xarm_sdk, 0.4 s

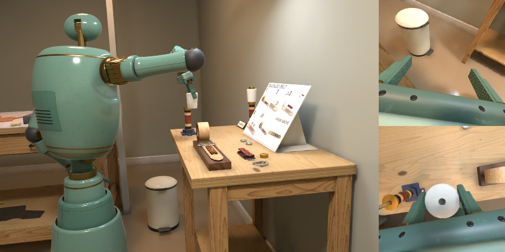R 421 -358 1081, 22 -22 -95, -70 -71 1, 57. L 295 226 599, 81 -22 -54, -33 -94 -12, 110. Base. Camera -841 -1236 1201, 80 58 -17, 58 -81 -4
right.set_servo_cartesian([420.7, -358.3, 1081.3, 179.5, -18.1, -44.3])
right.set_gripper_position(441)
left.set_servo_cartesian([295.3, 225.6, 599.4, -167.8, -56.8, -29.9])
left.set_gripper_position(850)
base.move(0.0, 0.0, 0.0)

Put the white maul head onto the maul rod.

right.set_servo_cartesian([441.1, -332.9, 1112.4, 179.5, -18.0, -26.8])
right.set_gripper_position(351)
left.set_servo_cartesian([295.4, 225.6, 599.3, -167.8, -56.8, -29.8])
base.move(0.1, 0.1, 0.0)
